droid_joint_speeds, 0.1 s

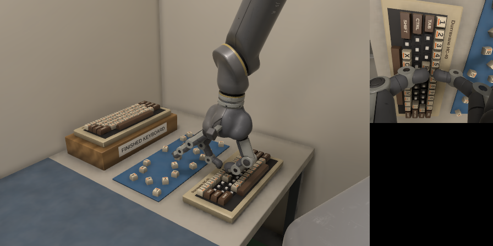R joints 18 30 10 123 -15 29 -32, 508 -66 60, 6 2 -100, 92 38 6, 6, tips 0 -16 158, 30 123 159, 0 13 160, -30 123 158. Torso joints 811. Camera -16 405 497, 76 -51 -41, -56 -83 0

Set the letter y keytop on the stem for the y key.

[-0.16, 0.18, 0.29, -0.39, -0.32, 0.29, -0.59, 0.90, 0.000, 0.000, 0.000, 0.000, 0.000, 0.000, 0.000, 0.000, 0.000, 0.000, 0.000, 0.000, 0.002]
